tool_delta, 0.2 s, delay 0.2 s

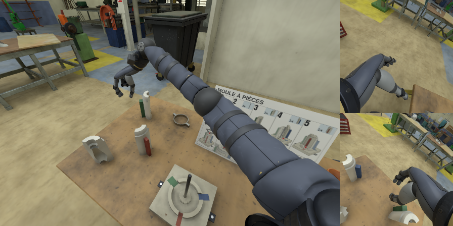R -202 333 507, -5 98 -18, -98 -2 21, 34, tips 15 22 124, 23 71 125, 6 71 126, -10 40 66, -22 39 60. L -557 278 32, 16 62 77, 95 -30 4, 96, tips 15 12 123, 21 -106 124, 4 -106 125, -13 -107 122, -28 -104 102. Base. Head -19 41. Camera 558, 0 66 75, 100 0 0

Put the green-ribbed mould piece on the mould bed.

R447480493501470483499t500500500i500500500m500500500r500500500l500500500
